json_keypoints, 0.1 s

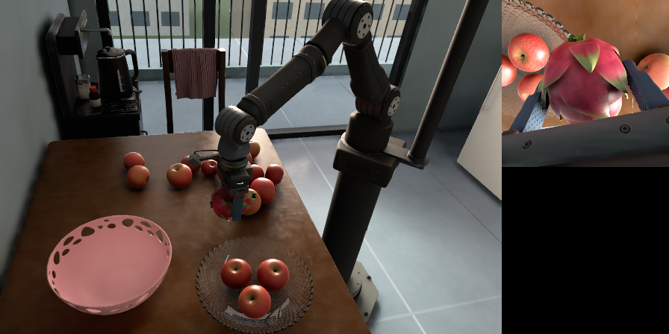R 187 636 923, 0 0 -100, 77 -64 0, 88. Camera -196 1263 1569, 38 -72 -58, -85 -52 7
{"arm": {"points": [187.0, 636.3, 1043.1, 146.2, 670.9, 923.0, 228.7, 601.9, 923.2]}}

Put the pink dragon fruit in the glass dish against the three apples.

{"arm": {"points": [138.3, 665.7, 1043.2, 96.7, 697.2, 923.1, 180.9, 634.1, 923.4]}}
